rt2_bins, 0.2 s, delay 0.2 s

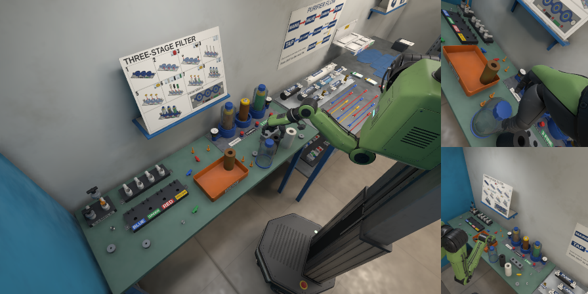R 412 -128 228, 0 0 -100, 100 10 0, 41, tips 15 8 124, 15 85 125, 6 43 74, -10 40 66. Base. Camera 323 648 1010, 27 -58 -77, -89 -46 3

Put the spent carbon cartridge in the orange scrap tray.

0 128 128 128 128 128 128 135 128 125 129 130 132 129 128 129 136 128 128 128 128 128 128
